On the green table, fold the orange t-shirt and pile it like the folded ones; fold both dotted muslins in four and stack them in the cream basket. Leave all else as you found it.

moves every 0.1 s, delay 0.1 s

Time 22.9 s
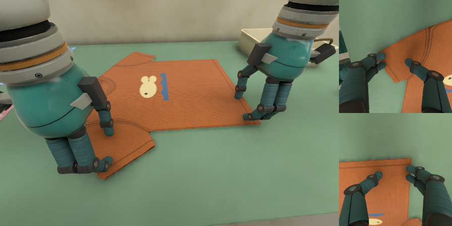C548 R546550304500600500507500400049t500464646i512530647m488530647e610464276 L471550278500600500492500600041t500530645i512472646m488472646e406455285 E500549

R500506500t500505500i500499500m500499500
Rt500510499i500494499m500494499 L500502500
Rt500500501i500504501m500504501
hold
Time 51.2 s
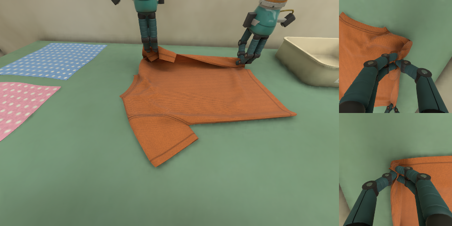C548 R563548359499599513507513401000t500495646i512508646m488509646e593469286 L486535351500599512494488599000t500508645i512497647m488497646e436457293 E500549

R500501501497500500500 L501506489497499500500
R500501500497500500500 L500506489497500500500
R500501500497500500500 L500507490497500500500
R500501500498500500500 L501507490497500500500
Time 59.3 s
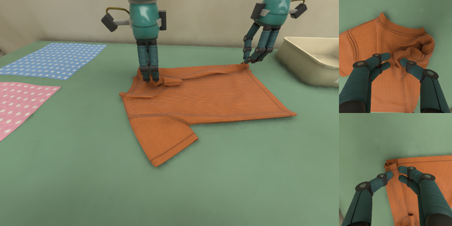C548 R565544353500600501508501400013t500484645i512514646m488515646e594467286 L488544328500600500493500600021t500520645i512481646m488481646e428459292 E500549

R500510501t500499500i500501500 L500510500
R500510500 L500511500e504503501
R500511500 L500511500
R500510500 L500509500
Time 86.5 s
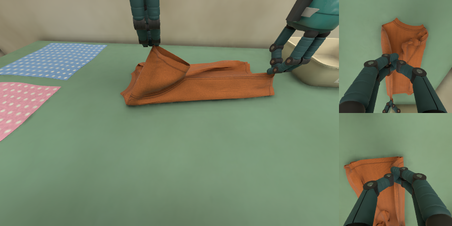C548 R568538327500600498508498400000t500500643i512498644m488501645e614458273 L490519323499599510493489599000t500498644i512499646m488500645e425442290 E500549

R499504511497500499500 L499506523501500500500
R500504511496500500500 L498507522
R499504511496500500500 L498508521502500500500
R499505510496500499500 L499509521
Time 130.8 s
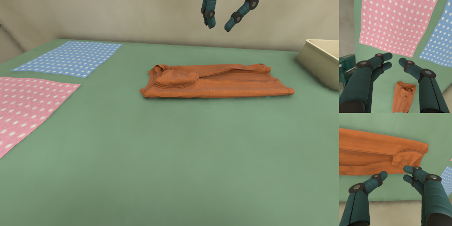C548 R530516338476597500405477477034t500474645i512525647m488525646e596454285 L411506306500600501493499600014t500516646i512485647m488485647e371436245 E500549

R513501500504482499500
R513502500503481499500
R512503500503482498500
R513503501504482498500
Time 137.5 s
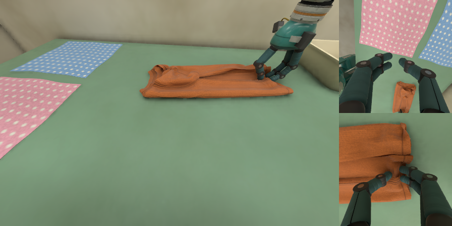C548 R578552340500600501600500502015t500485643i512516645m488517644e610471275 L411506306500600501493499600014t500516646i512485647m488485647e371436245 E500549

Rt500502500i500498500m500498501
R497503499t500502500m500498501
R497503499t500502500i500498500m500498501
R496503499t500502500i500498500m500498501
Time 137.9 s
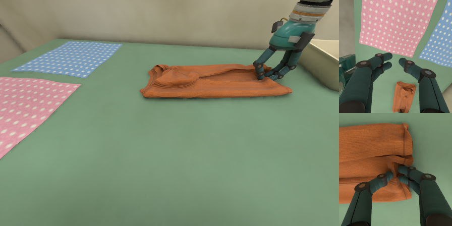C548 R577552340500600501600500502009t500487643i512513645m488514644e609471276 L411506306500600501493499600014t500516646i512485647m488485647e371436245 E500549

Rt500502500i500498500m500498501
R497503500i500498500
R497503500t500502500i500498500m500498501
R497503499i500498500
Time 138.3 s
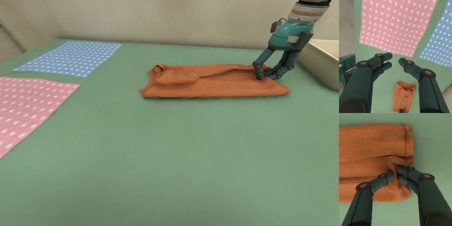C548 R576552340500600501600500502006t500489643i512511645m488512644e609471276 L411506306500600501493499600014t500516646i512485647m488485647e371436245 E500549

R497503499t500503499i500498500
R497503499i500497500m500498501
hold
Rt500503499
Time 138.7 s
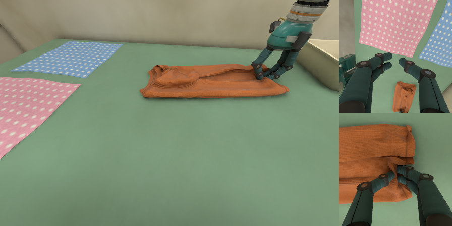C548 R576552340500600501600500502003t500490643i512510645m488511644e609471276 L411506306500600501493499600014t500516646i512485647m488485647e371436245 E500549

Rm500498500
Ri500498499
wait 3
Rt500509497i500493498m500494499
R499502499t500516493i500488495m500488496
R498499499t500518491i500486494m500487495
R498496499t500518490i500485493m500486494
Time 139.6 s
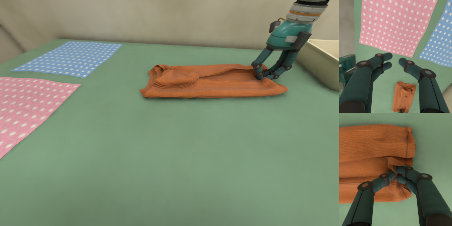C548 R575552340500600501600500503000t500491644i512508645m488509644e609471276 L411506306500600501493499600014t500516646i512485647m488485647e371436245 E500549

R499492500
R499488500m500486494
R498488500
R498488500
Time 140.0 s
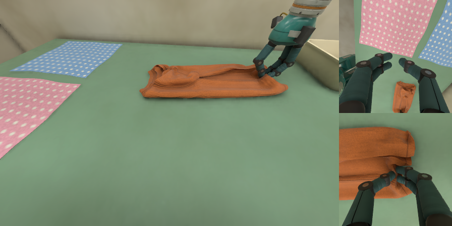C548 R575548340499600501600501502000t500492643i512508645m488508645e610468276 L411506306500600501493499600014t500516646i512485647m488485647e371435245 E500549

R498488500
R499488500t500518490
R499490500
R499493500
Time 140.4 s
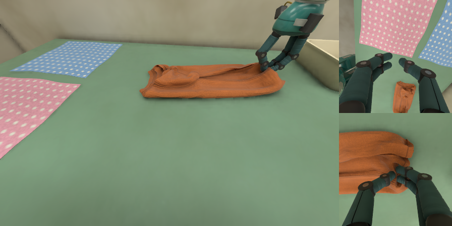C548 R574543340499600501600501503000t500492643i512508645m488508645e610466276 L411506306500600501493499600014t500516646i512485647m488485647e371436245 E500549

R499497499
R500499499
R500500500
hold
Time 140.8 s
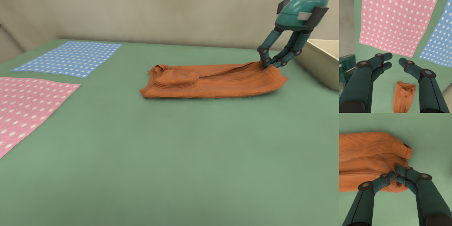C548 R574541339499600501600501502000t500492643i512508645m488508645e610465275 L411506306500600501493499600014t500516646i512485647m488485647e371436245 E500549

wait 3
R499497500
R497493500
R494489500
R491486500
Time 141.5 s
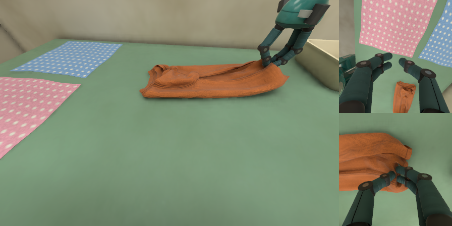C548 R573539339499600501600501502000t500492643i512508645m488508645e610464276 L411506306500600501493499600014t500516646i512485647m488485647e371436245 E500549

R489483499
R487482499
R485481500
R484482500
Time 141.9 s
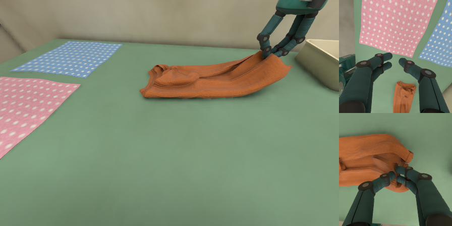C548 R568532339499600501600501502000t500492643i512508645m488508645e609461277 L411506306500600501493499600014t500516646i512485647m488485647e371436245 E500549

R483483500
R482485499
R481485499
R480486499
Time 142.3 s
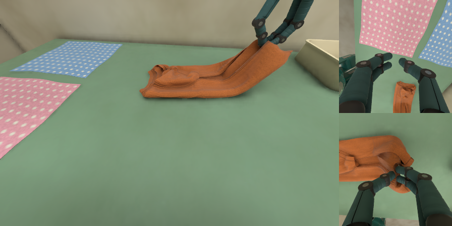C548 R560525339499600501600501503000t500492643i512508645m488508645e605458279 L411506306500600501493499600014t500516646i512485647m488485647e371436245 E500549

R478488500
R478490500
R478491499
R478492500
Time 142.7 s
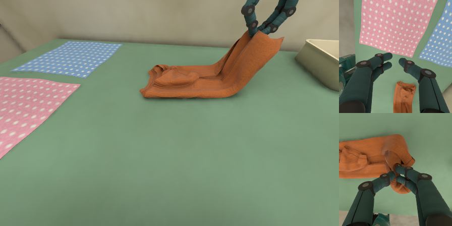C548 R552520339499600501600501503000t500492643i512508645m488508645e602456282 L411506306500600501493499600014t500516646i512485647m488485647e371436245 E500549

R477493500
R476494500
R476496499
R476499499
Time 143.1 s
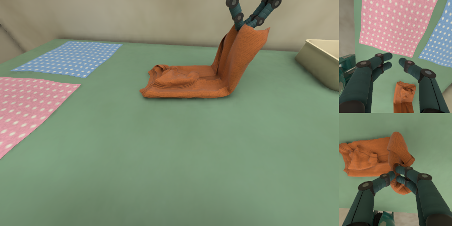C548 R542517339499600501600501503000t500492643i512508645m488508645e595455285 L411506306500600501493499600014t500516646i512485647m488485647e371436245 E500549

R477501500
R477503500
R479504500
R482504500
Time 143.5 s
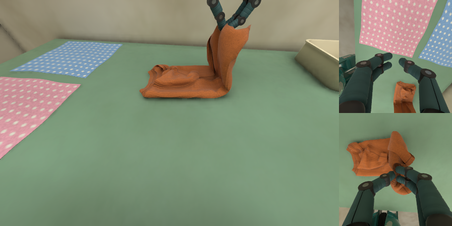C548 R530517338500600501600500503000t500492643i512508645m488508645e587456289 L411506306500600501493499600014t500516646i512485647m488485647e371436245 E500549

R487504500
R491504499
R495502500
hold
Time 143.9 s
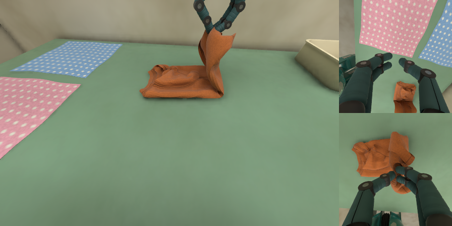C548 R525519338499600501600501503000t500492643i512508645m488508645e583457290 L411506306500600501493499600014t500516646i512485647m488485647e371436245 E500549

hold
hold
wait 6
R498500500501500497500
R495500500502500495500
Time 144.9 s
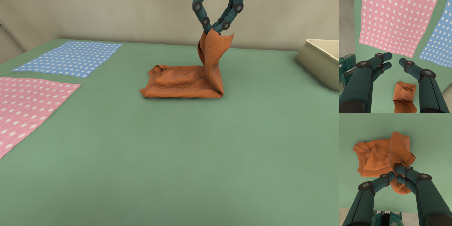C548 R525519338499600501600501503000t500492643i512508645m488508645e583457290 L411506306500600501493499600014t500516646i512485647m488485647e371436245 E500549

R491501500503500492500
R488502499504500489500
R485503499505500486500
R484505499505500485500
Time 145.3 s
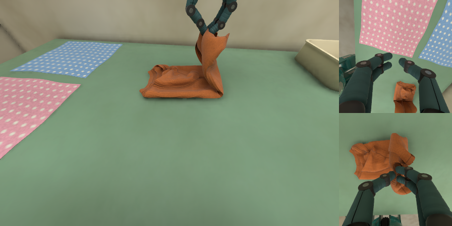C548 R521520338514599506599486502000t500492643i512508645m488508645e573455292 L411506306500600501493499600014t500516646i512485647m488485647e371436245 E500549

R484506500505501485500
R484507500505501485500i500485493
R484507499505500485500
R483507499505500486500
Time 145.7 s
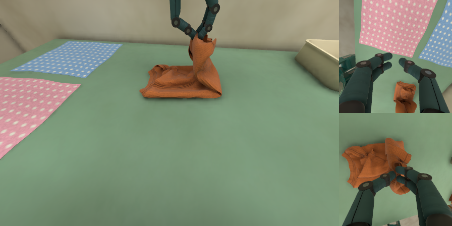C548 R515522338533594512594467500000t500492643i512508645m488508645e560455293 L411506306500600501493499600014t500516646i512485647m488485647e371436245 E500549

R483508499505500488500
R482509499505499489500
R482512499505499491500
R482514499505500491500
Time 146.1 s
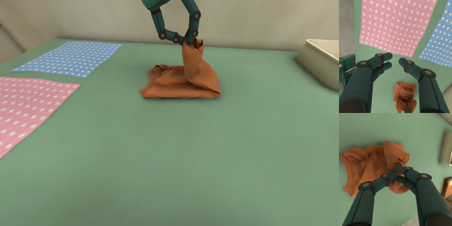C548 R507526338552583519585448497000t500493643i512507645m488509645e539459291 L411506306500600501493499600014t500516646i512485647m488485647e371436245 E500549

R483515499504500491500
R483515499504499492500
R486516500503499494500
R488516500502500497500
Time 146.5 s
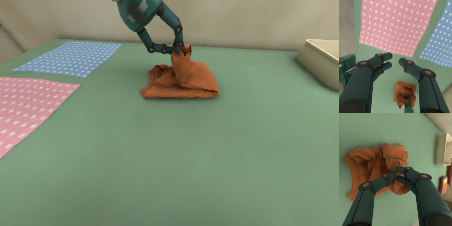C548 R500532337561575524578438494000t500493643i512507645m488509645e524467284 L411506306500600501493499600014t500516646i512485647m488485647e371436245 E500549

R490516500502500499500
R492516500
R494512500
R496508500
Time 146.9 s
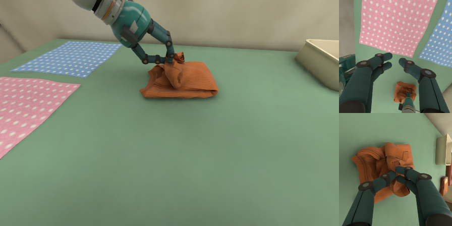C548 R497538337563573525577437493000t500493643i512507645m488509645e517473280 L411506306500600501493499600014t500516646i512485647m488485647e371436245 E500549

R498505500
R500502500
hold
hold
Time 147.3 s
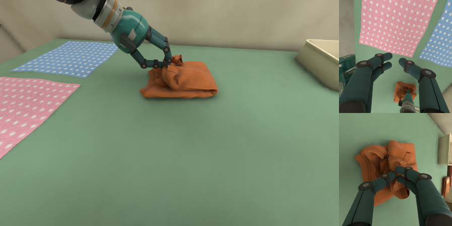C548 R496541337563574525577437493000t500493643i512507645m488509645e515475278 L411506306500600501493499600014t500516646i512485647m488485647e371436245 E500549

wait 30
Rt500516491i500487494
Rt500507496i500495497m500495497
Rt500491501i500509501m500508501
Rt500483502i500516501m500515501
Rt500482503i500517502m500516502
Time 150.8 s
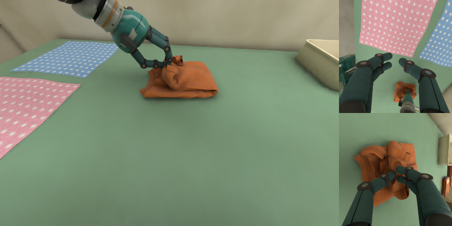C548 R496541337563574525577437493012t500485644i512514646m488515645e515475278 L411506306500600501493499600014t500516646i512485647m488485647e371436245 E500549

Rt500489501i500510501m500510501
hold
Rm500501500
hold
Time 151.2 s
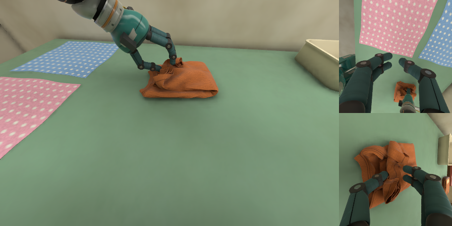C548 R496541337563574525577437493032t500475645i512524647m488524646e515475278 L411506306500600501493499600014t500516646i512485647m488485647e371436245 E500549

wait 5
R499499500
R496498500499500501500
R492496499499500503500
R489493499500499505500
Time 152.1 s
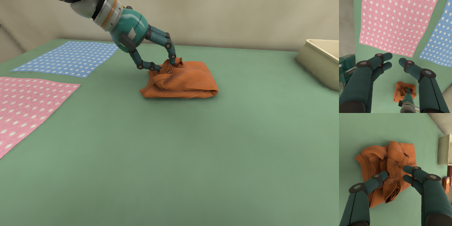C548 R495540337562574525577437493033t500474645i512524647m488524646e514475277 L411506306500600501493499600014t500516646i512485647m488485647e371436245 E500549

R489491499500499506500
R492490498499500507500
R495489497498500507500
R498488498496500509500
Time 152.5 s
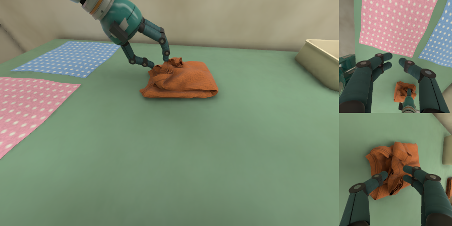C548 R491537336556579525583444494033t500474645i512524647m488524646e517470280 L411506306500600501493499600014t500516646i512485647m488485647e371436245 E500549

R500488498495500510500
R501486498494500510500
R501485498494500510500
R501483498494500511500
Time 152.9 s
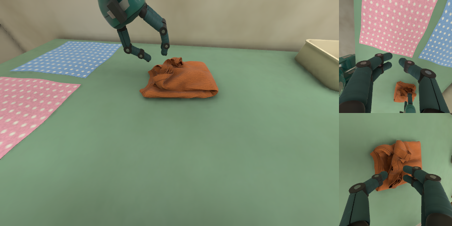C548 R490531335542589519590457498033t500474645i512524647m488524646e530462288 L411506306500600501493499600014t500516646i512485647m488485647e371436245 E500549

R501484498495500510500
R501487499496500508500
R500491500497501505500
R500495500
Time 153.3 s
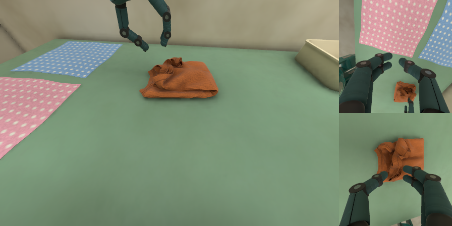C548 R490525334531594513595469501033t500474645i512524647m488524646e536459290 L411506306500600501493499600014t500516646i512485647m488485647e371436245 E500549

hold
hold
R505501503500499503500t500498500i500502500m500502500
R511501506500499506500t500490500i500511500m500511500
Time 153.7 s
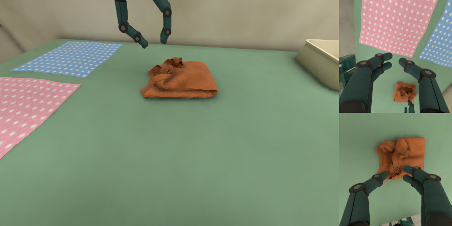C548 R490524334529595512596471500033t500474645i512524647m488524646e537458290 L411506306500600501493499600014t500516646i512485647m488485647e371436245 E500549

R518501509500500508500t500482500i500519500m500519500
R521502510500499511500t500479500i500521500m500521500
R522502511500499513500
R521503511501499514500
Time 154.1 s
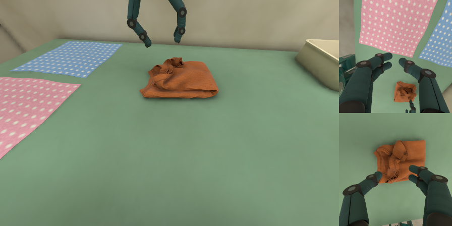C548 R496524338517598512598482501065t500458645i512540647m488540647e550458293 L411506306500600501493499600014t500516646i512485647m488485647e371436245 E500549

R519503511501499514500
R518504510501499514500
R515505509500499514500
R512507508500499514500
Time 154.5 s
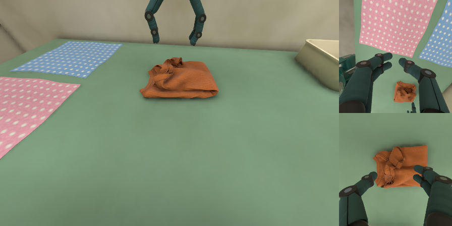C548 R505526343494599514600506503080t500451645i512548647m488548647e572462292 L411506306500600501493499600014t500516646i512485647m488485647e371436245 E500549

R510507506501499514500
R509508504501499514500
R507509503500499514500
R504510503500499513500
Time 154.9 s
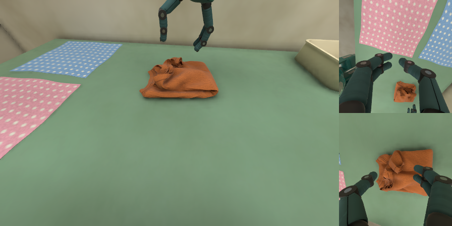C548 R509529346473595515596527505080t500451645i512548647m488548647e584469289 L411506306500600501493499600014t500516646i512485647m488485647e371436245 E500549

R501512501501499509500
R499514500
R496518500500500501500
R494521500
